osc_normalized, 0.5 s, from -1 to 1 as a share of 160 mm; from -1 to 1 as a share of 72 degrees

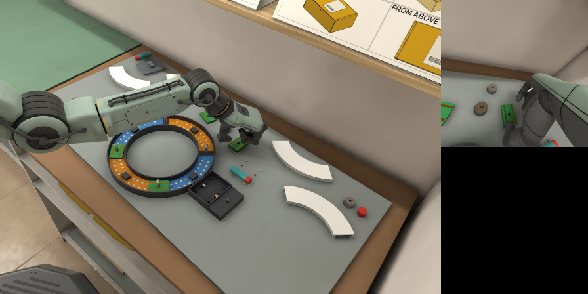R 545 -590 799, 8 3 -100, 41 -91 0, 34, tips 21 20 134, 21 93 135, 8 52 89, -13 48 80. Base. Camera -176 -660 1510, 68 12 -72, 22 -97 5

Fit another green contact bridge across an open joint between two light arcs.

[-0.004, -0.007, 0.001, -0.034, 0.052, 0.387, 0.41, 0.000, 0.000, 0.000, 0.000, 0.000, 0.000, 0.000, 0.000, 0.000, 0.000, 0.000, 0.000, 0.000, 0.000, 0.000]
